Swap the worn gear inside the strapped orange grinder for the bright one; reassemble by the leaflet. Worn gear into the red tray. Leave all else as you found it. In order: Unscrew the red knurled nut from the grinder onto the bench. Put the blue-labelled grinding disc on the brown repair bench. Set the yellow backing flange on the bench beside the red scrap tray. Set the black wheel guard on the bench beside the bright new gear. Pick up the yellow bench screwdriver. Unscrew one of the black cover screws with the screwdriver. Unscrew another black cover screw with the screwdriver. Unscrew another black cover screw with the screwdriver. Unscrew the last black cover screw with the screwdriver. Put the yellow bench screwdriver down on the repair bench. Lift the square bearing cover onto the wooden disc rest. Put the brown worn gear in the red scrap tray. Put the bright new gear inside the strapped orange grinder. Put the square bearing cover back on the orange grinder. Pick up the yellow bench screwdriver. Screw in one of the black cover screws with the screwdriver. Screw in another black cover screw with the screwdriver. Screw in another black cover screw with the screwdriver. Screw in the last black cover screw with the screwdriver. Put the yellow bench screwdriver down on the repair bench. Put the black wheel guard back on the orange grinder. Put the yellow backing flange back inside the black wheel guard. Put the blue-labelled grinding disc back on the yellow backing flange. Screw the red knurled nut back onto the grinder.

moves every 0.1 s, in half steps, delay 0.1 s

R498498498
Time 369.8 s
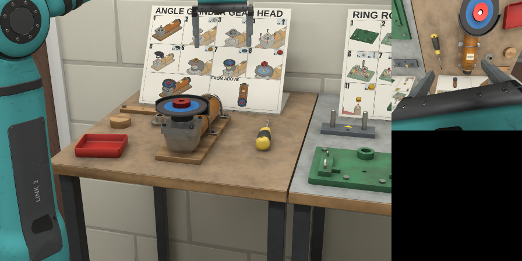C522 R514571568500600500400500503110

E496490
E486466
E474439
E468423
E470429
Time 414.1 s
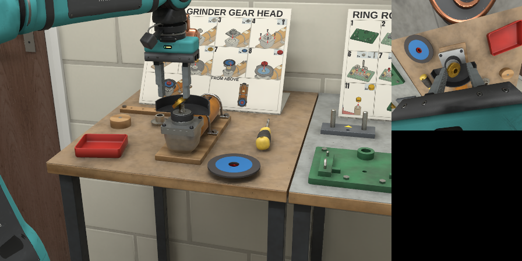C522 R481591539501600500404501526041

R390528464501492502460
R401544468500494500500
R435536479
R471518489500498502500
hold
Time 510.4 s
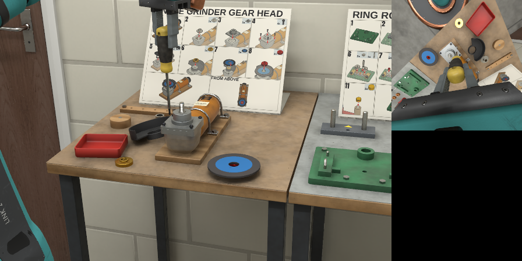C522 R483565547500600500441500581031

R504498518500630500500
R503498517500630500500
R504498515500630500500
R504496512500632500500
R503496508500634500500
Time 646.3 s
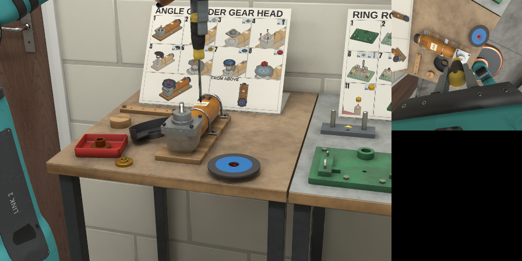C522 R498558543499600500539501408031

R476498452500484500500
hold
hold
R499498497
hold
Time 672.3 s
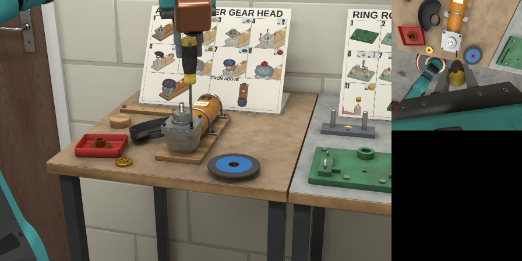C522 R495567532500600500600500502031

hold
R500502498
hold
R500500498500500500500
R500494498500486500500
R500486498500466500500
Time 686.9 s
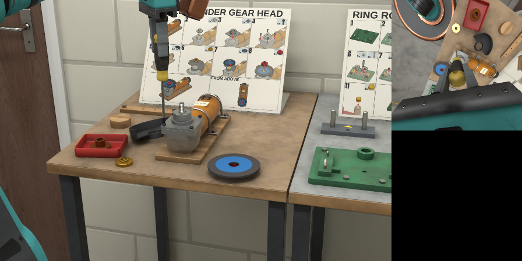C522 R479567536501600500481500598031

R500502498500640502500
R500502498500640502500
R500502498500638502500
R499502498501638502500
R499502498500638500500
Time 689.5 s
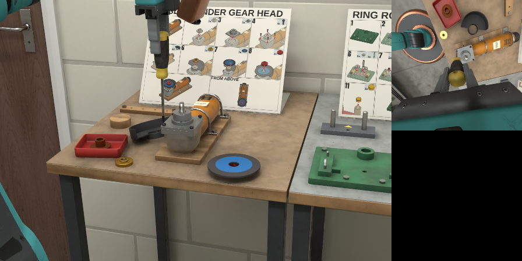C522 R479565536500600499517501599031

R500498498502364500500
R498498498500364500500
R497498497500362500500
R498498496500362500500
R499498496501362501500
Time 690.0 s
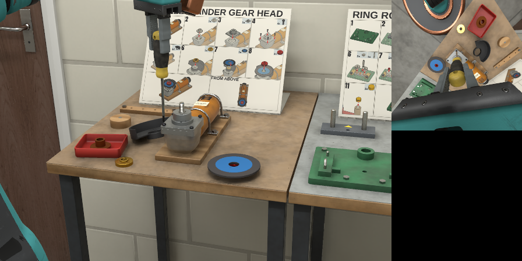C522 R479565537501600500423501564031

R501498497501364502500
R499498498500364500500
R499498496500364500500
R498496496500362500500
R499496496500362502500
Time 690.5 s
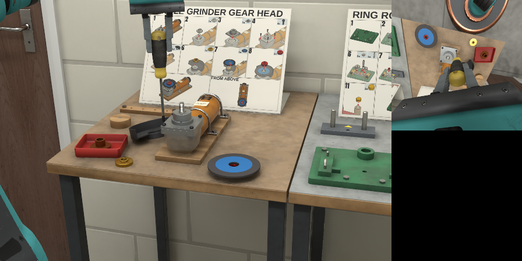C522 R479565536500600500406500466031

R499498497500362500500
R501500498500370500500
R500506497500410500500
R501512497500462500500
R501512497498532501500
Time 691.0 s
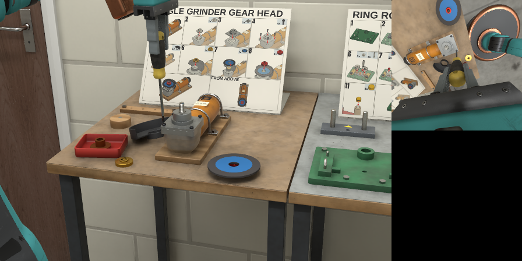C522 R479566536500600500468500405031

R499506498500586500500
R499502498500622500500
R499502498500634500500
R499502498500638500500
R498502499499640502500
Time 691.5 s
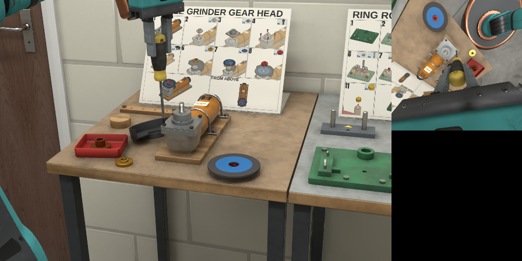C522 R479567536500600500414500448031

R499502497499640502500
R500502498500640502500
R500502498500638502500
R500502498500638502500
R499502498500640500500
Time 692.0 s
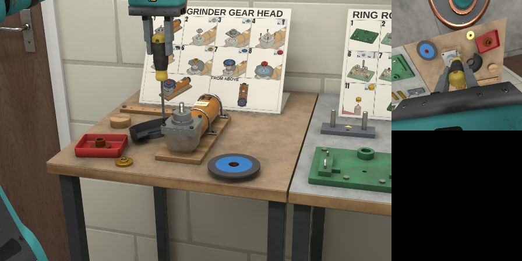C522 R480567536500600500412500548031

R499502498500640500500
R499502499499640501500
R498502499499640502500
R499502497499640502500
R498502498500638502500
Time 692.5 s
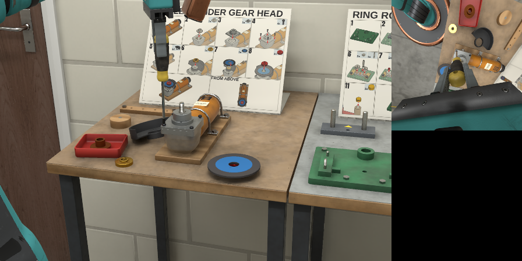C522 R480567536501600500498500600031

R500502498500638502500
R499502498501638502500
R499502498501640502500
R499502498500640500500
R498502499500640500500
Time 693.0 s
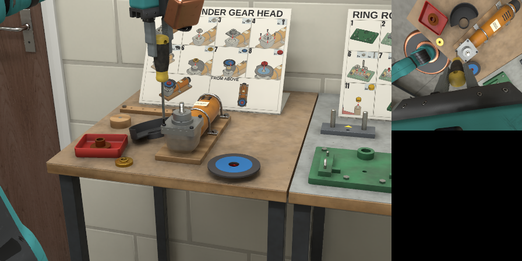C522 R480567536500600500585500552031

R499502497500632500500
R500502498501592502500
R500502498500548502500
hold
hold
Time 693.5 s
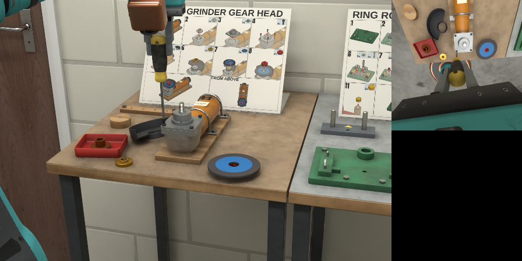C522 R479567536500600500599500483031

R500502498500502500500
hold
R500500498500498500500
R500494498500486500500
R500486498500466500500
R500486498500430500500
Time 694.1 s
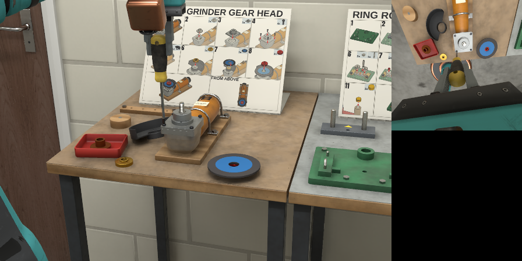C522 R479567536500600500599500487031

R500490498500394500500
R500496498500372500500
R500496498500366500500
R500498500502364501500
R500498500502364501500
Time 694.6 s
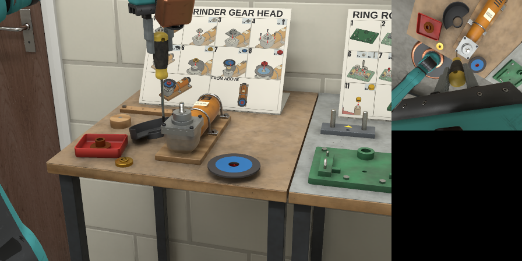C522 R480565536500600499576500565031

R499498499500362500500
R499496498502362499500
R499496496502362499500
R500498498502364500500
R498498498500364500500
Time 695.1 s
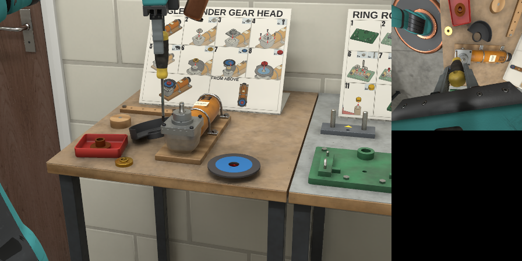C522 R479565536500600500482500598031

R499498498500364500500
R497498496500362500500
R498498496502362501500
R498498497501362502500
R499498498500364500500
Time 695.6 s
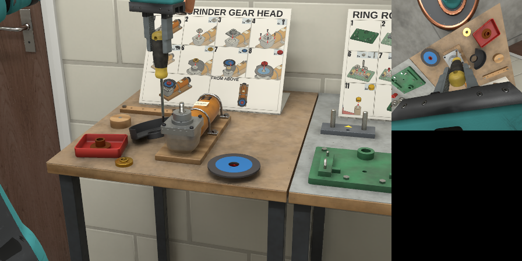C522 R479566536500600500406500534031

R500498498500364500500
R500498496500364500500
R501496496500362500500
R500496496500362500500
R499498497500362500500
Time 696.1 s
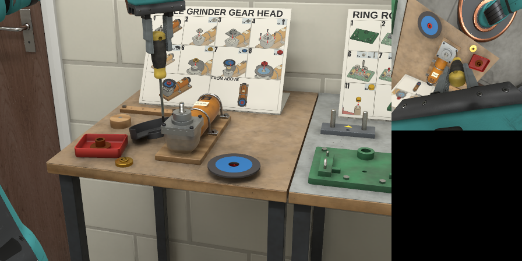C522 R479565536500600500423500436031

R500500497499370501500
R501506497498410501500
R501512497500462500500
R500512498500532500500
R500506498500586500500
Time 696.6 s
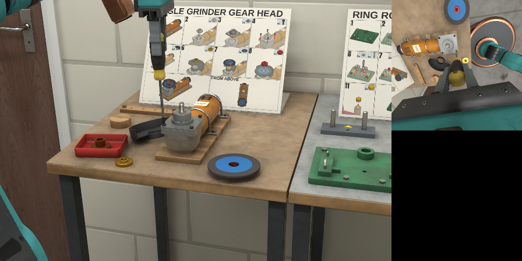C522 R479567536500600500481500402031

R500502498500622500500
R499502498500634500500
R499502498500638500500
R499502499500638500500
R499502497500640500500
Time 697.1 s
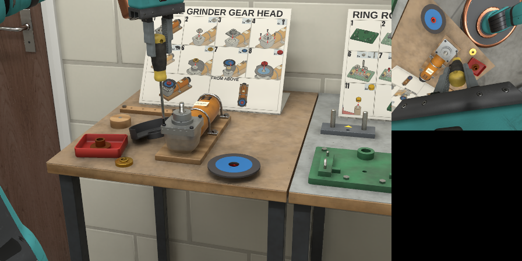C522 R479567536500600500411500455031

R499502497499640502500
R500502498500638502500
R500502498500638502500
R499502498501638502500
R499502498500640500500
